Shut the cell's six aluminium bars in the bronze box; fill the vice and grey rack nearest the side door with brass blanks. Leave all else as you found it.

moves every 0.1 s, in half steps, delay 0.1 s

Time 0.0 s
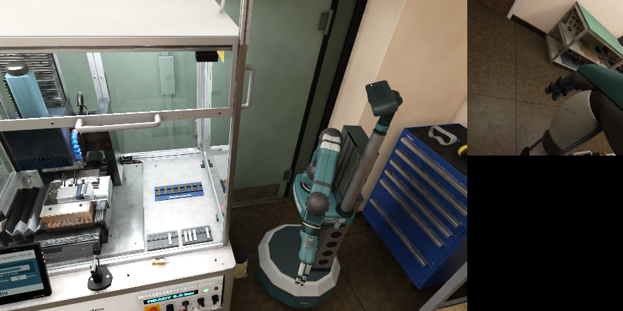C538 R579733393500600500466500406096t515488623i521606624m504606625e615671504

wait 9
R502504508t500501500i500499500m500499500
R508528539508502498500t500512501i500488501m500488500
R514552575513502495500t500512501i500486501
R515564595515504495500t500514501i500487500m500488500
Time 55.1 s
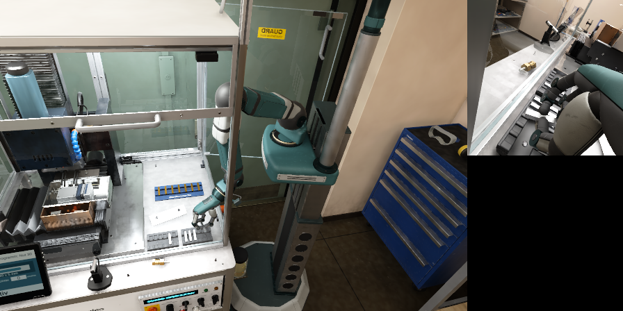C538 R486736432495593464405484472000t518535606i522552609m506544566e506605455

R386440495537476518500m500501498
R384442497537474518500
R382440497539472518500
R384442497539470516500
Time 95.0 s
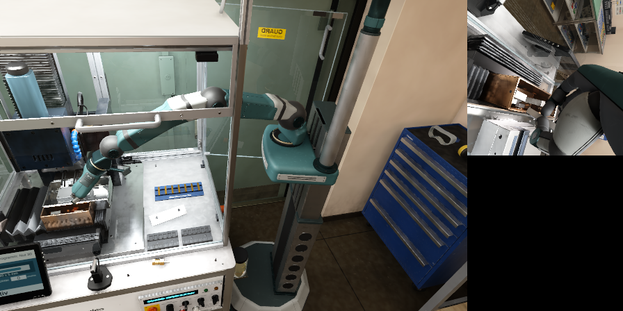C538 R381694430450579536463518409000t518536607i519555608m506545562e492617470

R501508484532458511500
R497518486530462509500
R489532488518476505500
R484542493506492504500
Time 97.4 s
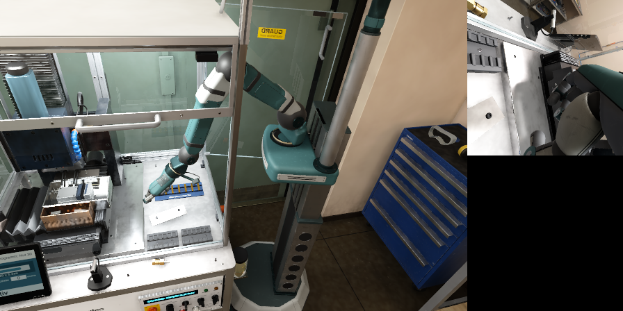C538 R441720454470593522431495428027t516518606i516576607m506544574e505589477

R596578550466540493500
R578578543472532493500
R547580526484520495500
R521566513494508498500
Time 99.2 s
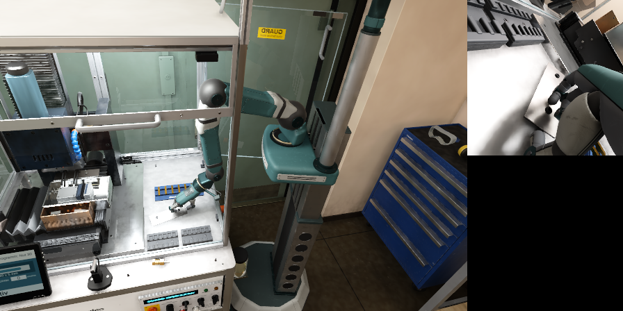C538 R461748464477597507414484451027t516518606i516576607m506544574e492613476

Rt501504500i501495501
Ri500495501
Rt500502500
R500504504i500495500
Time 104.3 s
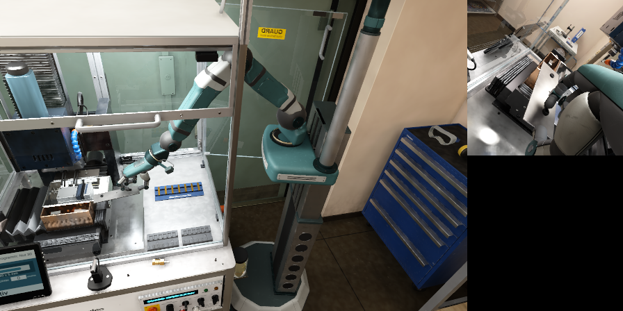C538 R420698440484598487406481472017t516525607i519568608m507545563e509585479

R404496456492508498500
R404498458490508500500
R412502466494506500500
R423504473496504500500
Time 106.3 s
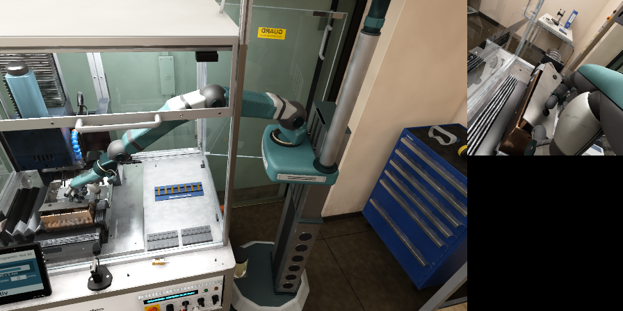C538 R384701425490597477402487488017t517524607i517568608m507545563e491616472

R502512500
R500510500
R498510502
R496510502
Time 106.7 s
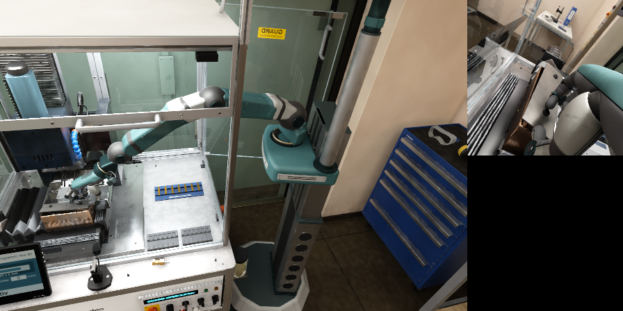C538 R384702425490597476401488489017t517524607i517568607m507545563e491618472

R494510502
R494510502
hold
hold
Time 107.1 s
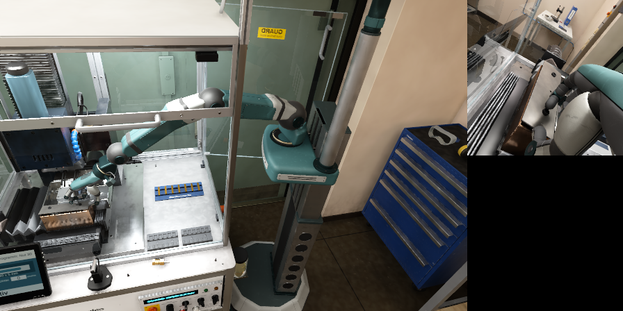C538 R383703425491597476401488489018t516524607i517568607m507545563e491619472

hold
Rt501506498i501493497
Rt500500501i500499500
R500502502t500498500i500502500
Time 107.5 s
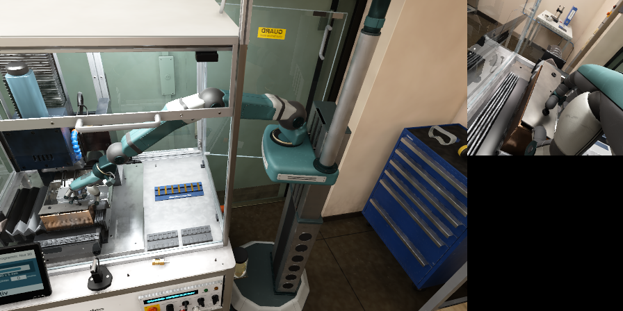C538 R383703425491597476401488489018t516524607i517568607m507545563e490619472

R500500502
R500494498
R502490498502498500500i500501500m500499503
R502488500514484507500t501501499m500499506
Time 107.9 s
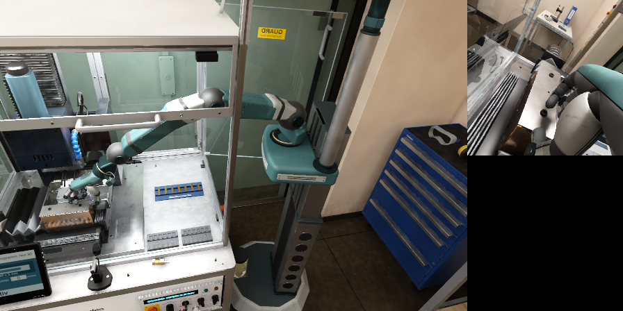C538 R383703425491597476401488489020t516522607i517569607m507545563e491619472

R504488502527470513500i500501500m500500506
R502492500520476509500m500500506
R502496500508490504500m500500505
Rm500499504
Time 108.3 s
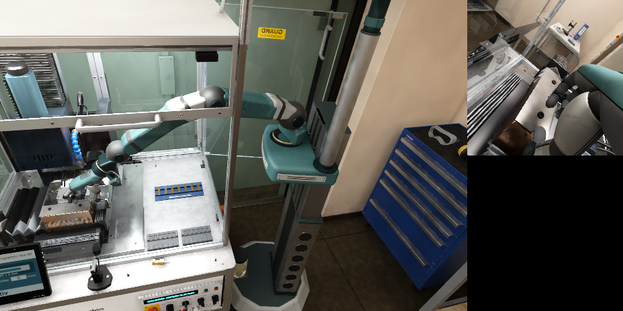C538 R383701425487598488405484473019t517523606i517570607m507544571e491617472

R500500500
Rt501505500i500496501m500500502
R500496500
R506492506500500500500i500495500
R540484534504498502500t500502500
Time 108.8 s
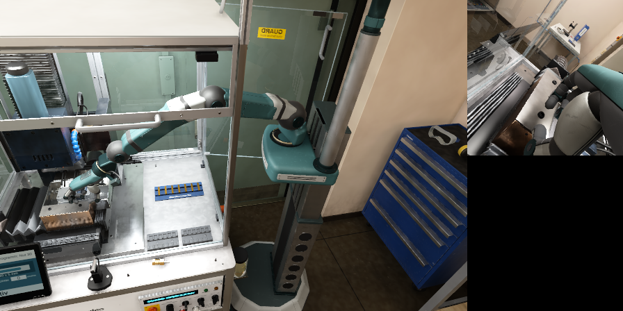C538 R383701425487598488405484473016t517525606i517569608m506543574e491617472

R575480565506498502500
R598482584508498504500t499498500i500498500
R604494588508498504500t500503498i501494498m500500498
R606516583510498502500t500501499i500498499m500500499
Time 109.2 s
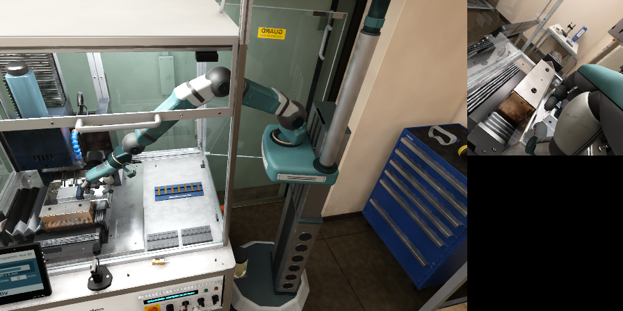C538 R397697437485598492406483471011t517528606i518565608m507544575e498599477

R608536585510498502500t501506498i501496498m500500498
R610552585510500502500t500499501i499503501m500500501
R610558587508502504500t500499501
R610562585508502504500
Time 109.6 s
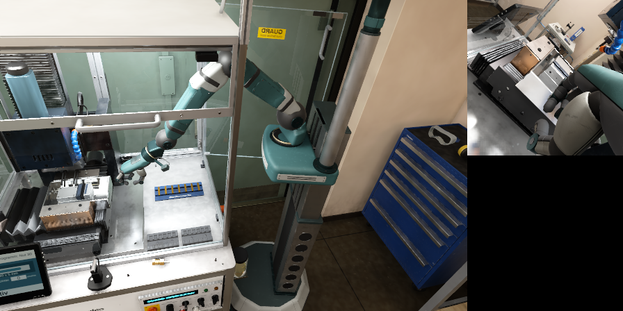C538 R419704455482598498407482469006t518531605i518561606m507543573e506587483

R610564583510502504500
R610564583510504502500
R610564585510504502500
R608562583510506504500
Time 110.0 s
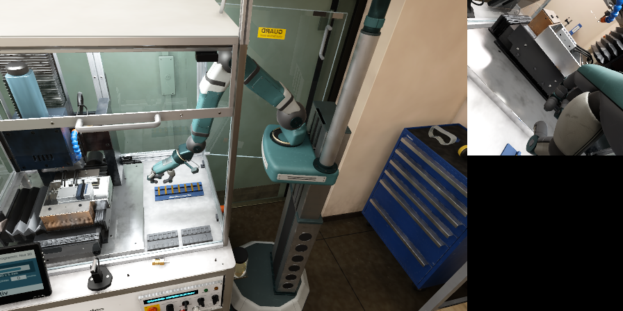C538 R443717473478598504407481469010t517529606i518564607m507543574e505586488

R608562583508508504500
R608564583508510502500
R602566580510512502500
R573570559508508502500
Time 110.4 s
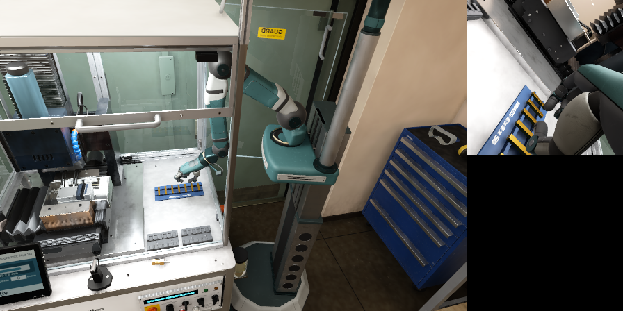C538 R466730490476596512406480473010t517529606i518564607m507543574e496596495

R542568534504506502500
R517544517502504500500
R504516508
hold
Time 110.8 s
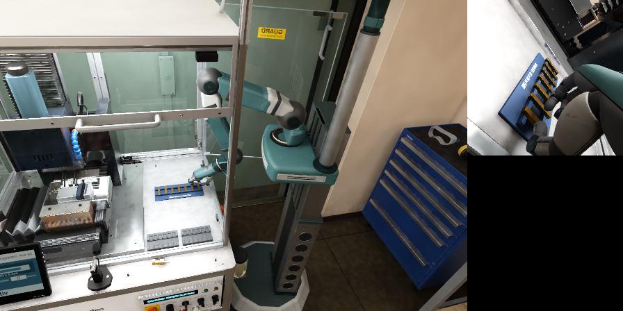C538 R476743499476596516405480477010t517529606i518564607m507543574e487613500

hold
R500500500
hold
hold
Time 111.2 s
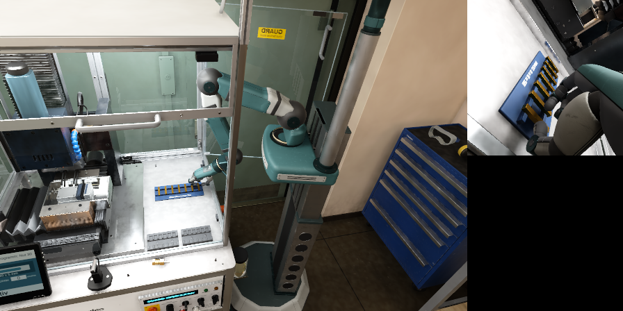C538 R476743499476596516405480477010t517529606i518564607m507543574e487614500

R500498498
hold
hold
hold
R498510498502498500500t500505500i500495500
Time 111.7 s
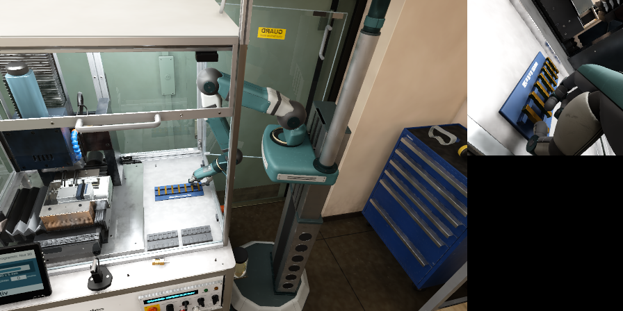C538 R476743499476596516405480477010t517529606i518564607m507543574e487613500

R496518496504496502500
R496518496
R498510498i500495500
R500504500500500500500t500501500
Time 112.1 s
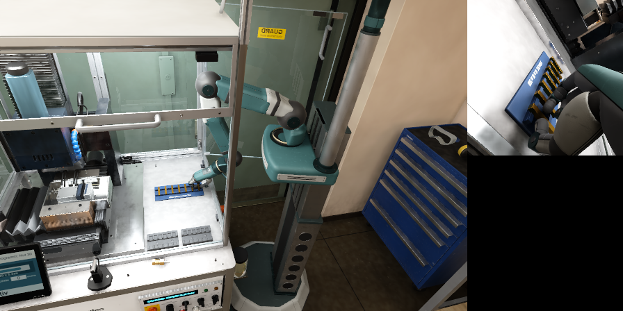C538 R476746498475595517405480475003t517534606i518560608m507543574e486617500

Rt500497500i500495500
Ri500495500
Ri500495500
Rt500501500i500499499
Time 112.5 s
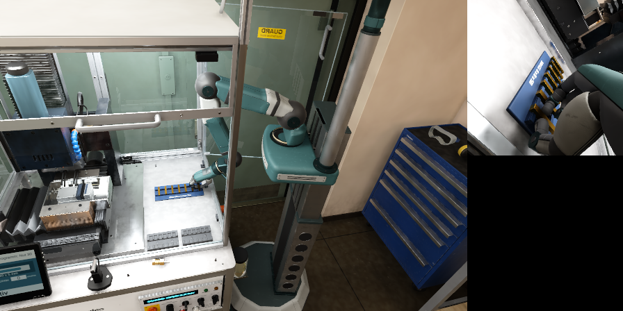C538 R476746498475595517405480475002t517532606i519555608m507543574e486617500

Rt501505499i501498498m500500498
Rt501507497i501495496m500500497
Rt501507497m500500497
R500496500t500507497i501493497m500500497
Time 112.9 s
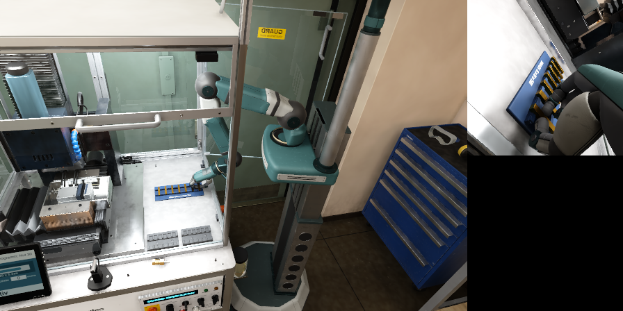C538 R476746498475595517405480475000t518534606i519554607m507544572e486617500

R500492500m500500497
R500484500m500500497
R500478494t501507497m500500497
R496466464492496500500
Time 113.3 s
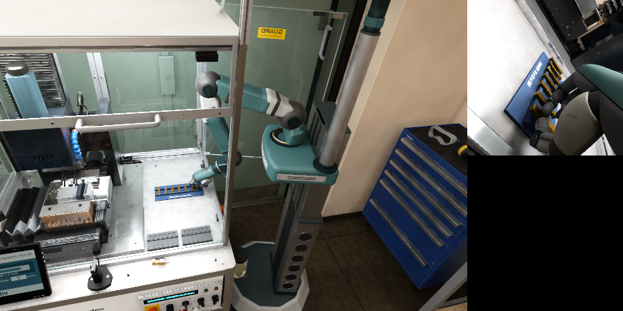C538 R476744498475595517405480475000t517535606i519553608m507544569e486615500

R495460430482494499500m500500497
R492470398476494497500
R489486380470492495500m500500497
R486492372470492493500
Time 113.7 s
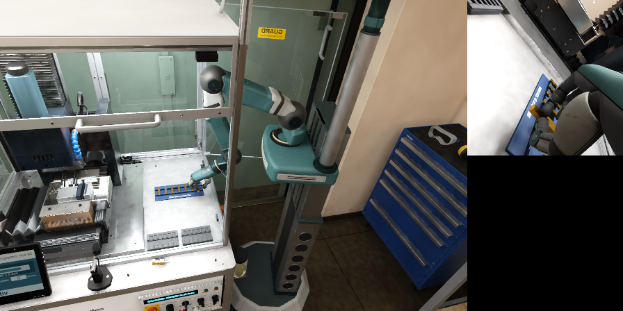C538 R475737485476597506406478474000t517535606i519553608m507544565e491607490

R488494370470494491500
R488494368468496489500m500501499
R490494366470498489500
R490494368469498487500
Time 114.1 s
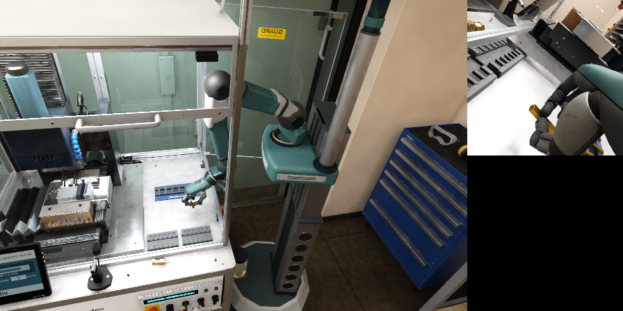C538 R472736457482597483406478475000t517535606i519553608m507544563e497604473

R491498374471500487500
R494516400479500489500
R497534436486500493500
R499528468
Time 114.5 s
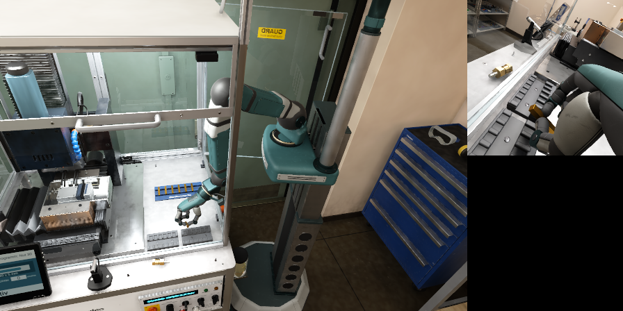C538 R470737432491593465404482478000t517535606i519553608m507545563e502606460

hold
hold
hold
hold
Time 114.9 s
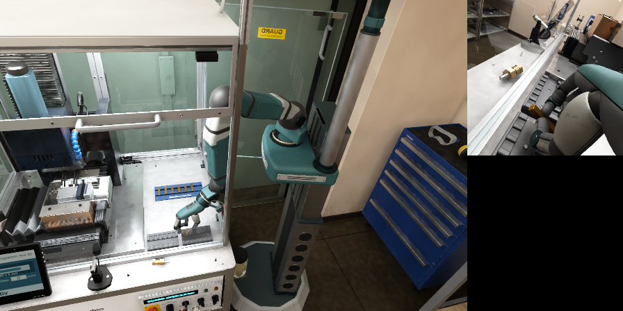C538 R470740428492592462404483479000t517535606i519553608m507545563e502610457

hold
R500508500
R500514500
R498516500
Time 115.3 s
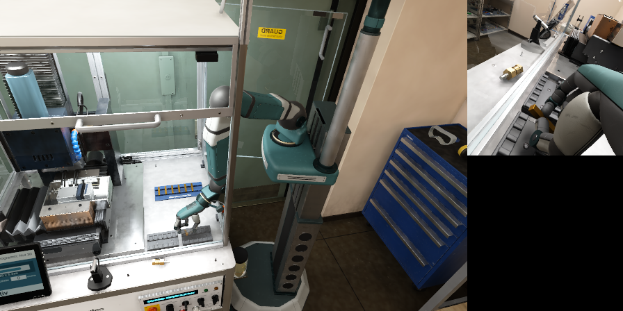C538 R470741428492592462404483479000t517535606i519553608m507545563e502610457

R498516498
R500514496498500498500
R500512496
R500512498
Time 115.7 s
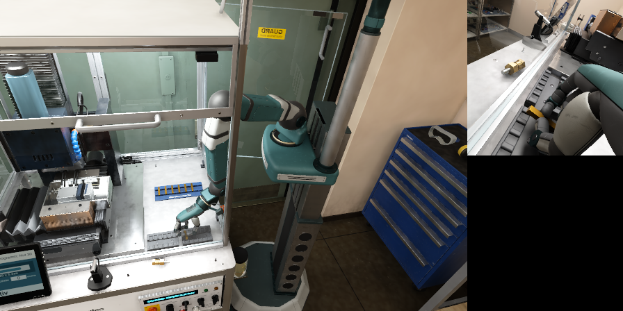C538 R470744427492592462404483479000t518535606i519553608m507545563e501613456

R498510498
hold
R500502500t500506497i501494496
Rt500507496
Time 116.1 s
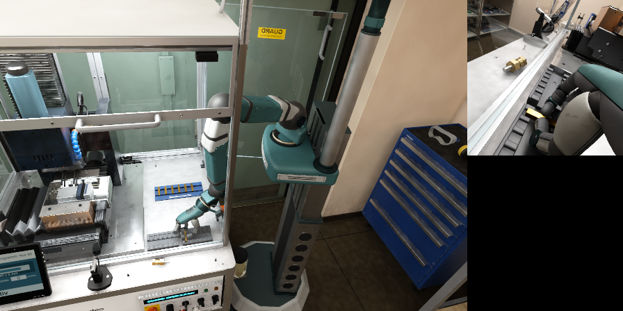C538 R470746427492592462404483479000t518534606i519553608m507545563e500615456

hold
Rt500505497i501495497
R500500500t500502499i500498499
R500498500t500499500i500501500
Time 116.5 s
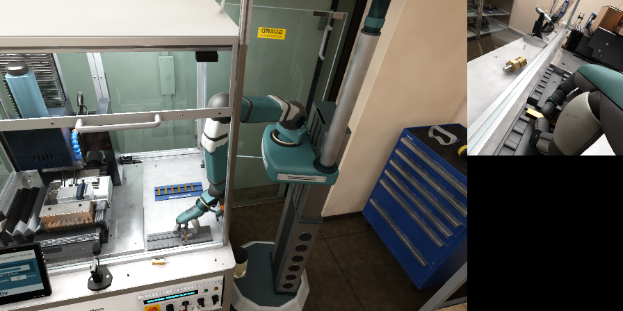C538 R470746427492592462404483479000t518535606i519553608m507545563e500615456

R500492498t500496501i500503500
R500484504500500502500t500494501i500505500
R501464528504500504500t499492501i498511499m500499505
R503450558512500505500t500498500i499508500m500498507
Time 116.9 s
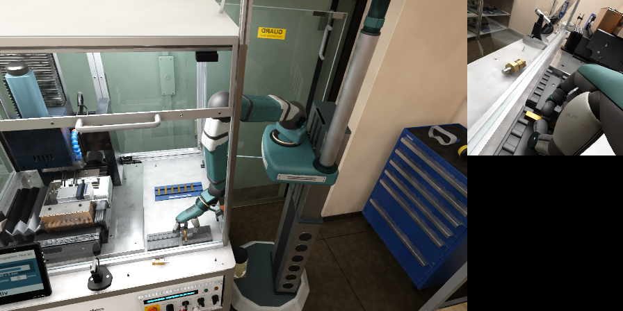C538 R470744427492592462404483479005t518531607i519556608m507545563e501614456

R502462592518500509500i499505500m500498507
R501484620525502513500t500502499m499500506
R500496632529504513500m499501504
R498498636530504511500m500501503
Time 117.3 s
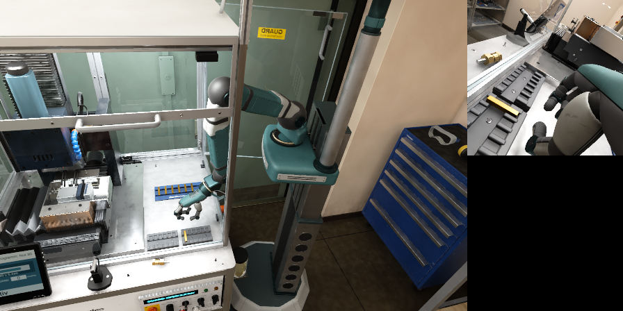C538 R470737445485595474405479478010t518529607i518565608m507543571e499605467

R500498638532506509500
R500498638532508507500m500500501
R498498638532508505500
R498504632530510505500
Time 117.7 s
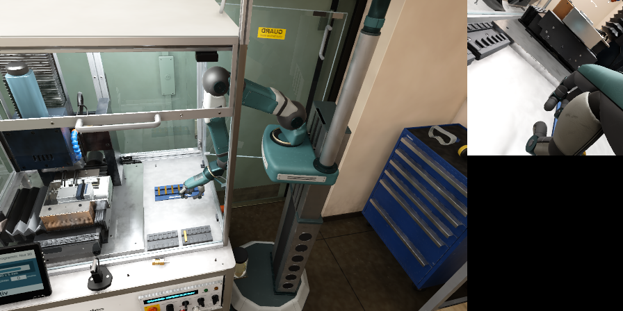C538 R470736474478598496405478476010t518529606i517565608m506543574e493604484

R500526602522508503500
R499546564514504499500
R497536532508502500500
R499514514
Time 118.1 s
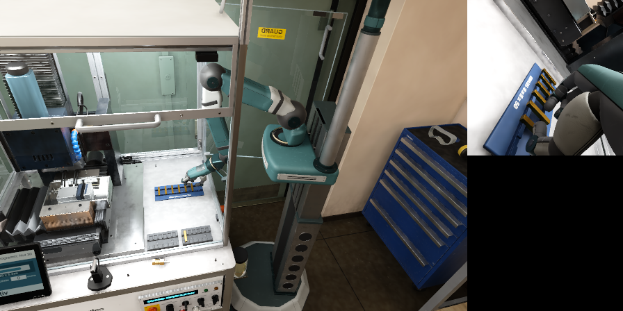C538 R469741495477596513405480478010t518529606i517565608m506543574e489609498

hold
hold
hold
hold
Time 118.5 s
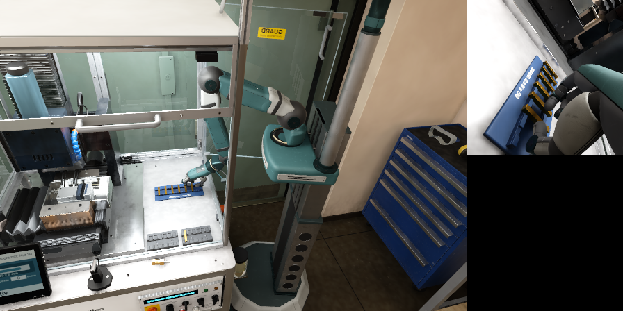C538 R469743497476596514405480478010t518529606i517565608m506543574e488611499

R498510500t500505500i501495500
R496518498498502498500
R496516498i501495500
R496508498t500502500i500495500
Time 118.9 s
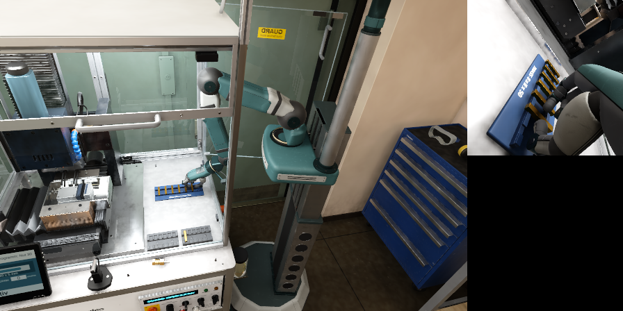C538 R469745497477596514404480479005t518532606i518561608m506543574e487613499

Ri500495500
Rt500502500i500495500
Rt500503500i501495500
Rt500501500i500499500
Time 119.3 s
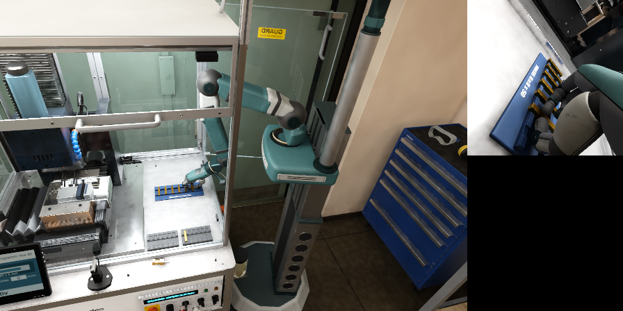C538 R468746497477596514404481479000t518535607i518556608m506543574e487614499

Rt500501498i500498498
R500502500t501504497i501495496m500500497
Rt501506496i502493495
Ri501494497m500500497
